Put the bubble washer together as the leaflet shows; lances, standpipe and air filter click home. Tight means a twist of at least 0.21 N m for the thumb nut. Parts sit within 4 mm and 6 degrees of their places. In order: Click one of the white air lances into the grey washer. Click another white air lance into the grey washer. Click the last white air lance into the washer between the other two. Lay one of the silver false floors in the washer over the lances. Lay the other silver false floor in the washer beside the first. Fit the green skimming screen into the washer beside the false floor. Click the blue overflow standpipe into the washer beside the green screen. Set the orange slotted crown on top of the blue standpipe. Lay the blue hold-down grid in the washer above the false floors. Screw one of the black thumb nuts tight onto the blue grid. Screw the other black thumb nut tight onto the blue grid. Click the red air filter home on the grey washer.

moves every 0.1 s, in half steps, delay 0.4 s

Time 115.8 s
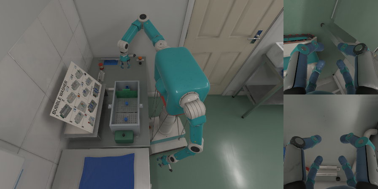C554 R461730502499600500434499425052t500467623i533500623m500533623r466500623e506657560 L540865325452588505461484409040t500527623i526500623m500474623r474500623e591751329

R563534606500494500500
R566534602
R569532599500496500500
R564530588502496500500
R554528574e527496498
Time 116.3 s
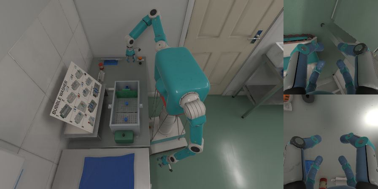C554 R474741537500600500438500421052t500467623i533500623m500533623r466500623e529649564 L540865325452588505461484409040t500527623i526500623m500474623r474500623e591751329

R541524556500498500500
R530518538
R517510521502498500500
hold
hold
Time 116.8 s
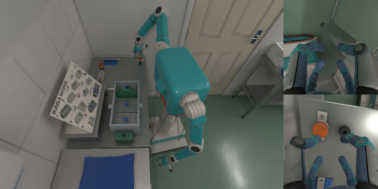C554 R492750562500600500441500419052t500467623i533500623m500533623r466500623e541644562 L540865325452588505461484409040t500527623i526500623m500474623r474500623e591751330

hold
hold
R500518500
R500536502
R500540502
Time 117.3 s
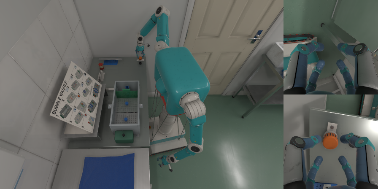C554 R496752567500600500442500418052t500467623i533500623m500533623r466500623e542644562 L540865325452588505461484409040t500527623i526500623m500474623r474500623e591751330

R500532500
R500518500
hold
hold
hold
